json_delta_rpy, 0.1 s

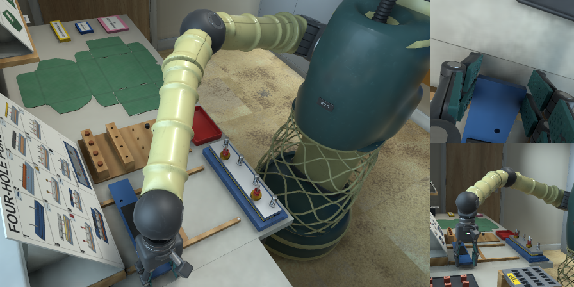R 943 47 29, 1 0 -100, 97 -26 1, 56. Base. Camera 1132 301 756, -55 -45 -70, -70 71 11

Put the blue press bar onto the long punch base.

{"arm": {"grip": 0.59}}
